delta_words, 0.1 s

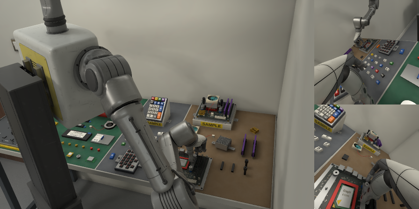R 103 845 973, 3 100 0, 57 -2 82, 7, tips 17 35 122, 18 67 124, 7 49 67, -11 47 61. L -215 747 1274, 1 100 0, -76 0 65, 104, tips 9 10 133, 25 -112 135, 7 -113 135, -11 -113 131. Base. Camera 880, -4 51 86, 100 7 0

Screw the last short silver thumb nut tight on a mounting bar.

R up 1 away 2 ccw 31 tipleft 1 close 1t500500500i500500500m500500501r500500500 L right 0 tipaway 0 B500500500
